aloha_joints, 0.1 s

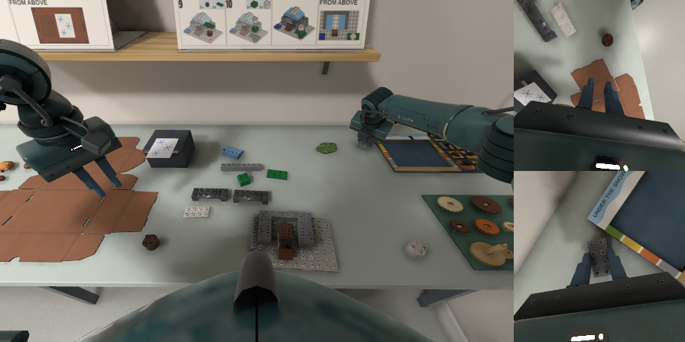R joints 87 32 -107 48 -108 61 70, 683 -391 22, 36 -34 -87, -69 -72 0, 30. L joints 95 71 -82 124 -82 100 -75, 360 292 158, 0 1 -100, -79 62 1, 19. Torso joints 305. Base. Head 0 46. Camera 110 0 454, 70 0 -72, 0 -100 0
[1.662, 1.243, -1.438, 2.160, -1.425, 1.744, -1.306, 0.18, 1.515, 0.555, -1.861, 0.833, -1.887, 1.069, 1.218, 0.28, 0.305, 0.000, 0.000, 0.000, 0.000, 0.799]

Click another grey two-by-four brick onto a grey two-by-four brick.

[1.662, 1.243, -1.438, 2.161, -1.425, 1.743, -1.305, 0.18, 1.560, 0.594, -1.862, 0.928, -1.895, 1.112, 1.238, 0.00, 0.305, 0.000, 0.000, 0.000, -0.001, 0.799]
